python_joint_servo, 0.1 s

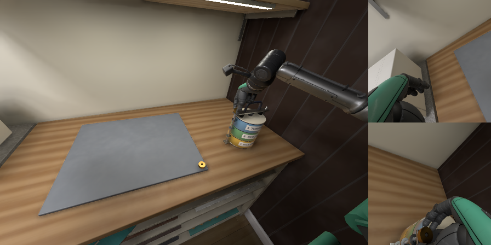R joints 92 84 -69 112 62 -86 61, 500 -429 197, 0 0 -100, 82 -58 0, 27, tips 17 24 125, 24 66 125, 6 67 126, -9 41 57, -22 40 52. L joints 100 84 -53 124 84 -97 46, 419 332 313, 0 0 -100, -98 -17 0, 96, tips 15 12 123, 21 -106 124, 4 -106 125, -13 -107 122, -28 -104 102. Torso joints 225. Base. Camera 151 -33 460, 74 -32 -59, -36 -93 5
right.servo_j([1.603, 1.463, -1.212, 1.957, 1.079, -1.499, 1.069])
right.gripper.move(0.027)
right.move_thumb(0.017, 0.024, 0.125)
right.move_index(0.024, 0.066, 0.125)
right.move_middle(0.006, 0.067, 0.126)
right.move_ring(-0.009, 0.041, 0.057)
right.move_little(-0.022, 0.040, 0.052)
left.servo_j([1.750, 1.473, -0.932, 2.169, 1.460, -1.697, 0.808])
left.gripper.move(0.096)
left.move_thumb(0.015, 0.012, 0.123)
left.move_index(0.021, -0.106, 0.124)
left.move_middle(0.004, -0.106, 0.125)
left.move_ring(-0.013, -0.107, 0.122)
left.move_little(-0.028, -0.104, 0.102)
torso.move(0.225)
base.move(0.000, 0.000, 0.000)

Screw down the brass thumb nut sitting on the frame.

right.servo_j([1.569, 1.559, -1.188, 1.901, 1.355, -1.214, 0.482])
right.gripper.move(0.030)
right.move_thumb(0.015, 0.022, 0.124)
right.move_index(0.024, 0.068, 0.125)
right.move_middle(0.006, 0.067, 0.125)
right.move_ring(-0.009, 0.041, 0.058)
right.move_little(-0.021, 0.040, 0.053)
left.servo_j([1.749, 1.472, -0.933, 2.167, 1.458, -1.696, 0.806])
